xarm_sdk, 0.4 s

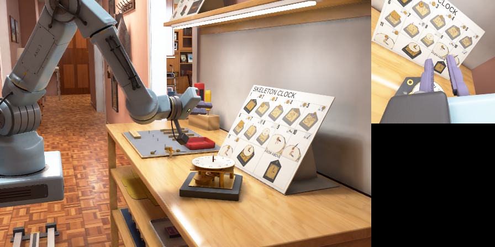R 583 -230 217, 98 17 -14, 22 -71 67, 21. Base. Camera 168 -1255 387, 33 93 -19, 94 -33 0
arm.set_servo_cartesian([583.0, -229.8, 217.0, 101.5, -47.3, 91.6])
arm.set_gripper_position(252)
base.move(0.0, 0.0, 0.0)

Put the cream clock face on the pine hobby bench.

arm.set_servo_cartesian([576.8, -309.2, 242.9, 79.2, -35.2, 118.3])
base.move(0.0, -0.2, 0.0)
